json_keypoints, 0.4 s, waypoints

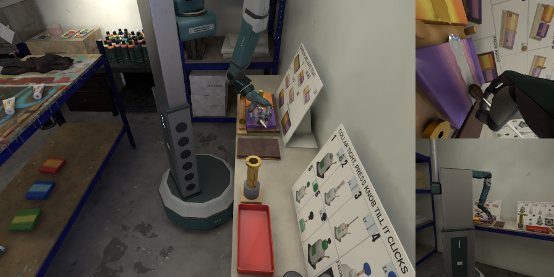R 188 -386 67, -31 -50 -81, 85 -53 0, 1, tips 18 34 106, 19 55 108, 7 45 63. Base. Camera -360 -1125 735, 29 72 -64, 91 -42 -6
{"arm": {"points": [224.3, -326.1, 164.1, 179.0, -380.5, 66.8, 196.4, -391.3, 66.8], "thumb": [17.9, 34.5, 106.1], "index": [19.4, 55.3, 107.7], "middle": [6.5, 44.8, 63.1]}, "base": [0.0, 0.0, 0.000]}

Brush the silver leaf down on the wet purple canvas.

{"arm": {"points": [216.1, -337.2, 172.6, 171.0, -391.7, 75.1, 188.0, -402.2, 75.2], "thumb": [18.4, 40.4, 102.9], "index": [19.6, 50.2, 104.5], "middle": [6.6, 44.8, 63.1]}, "base": [0.1, 0.0, 0.000]}
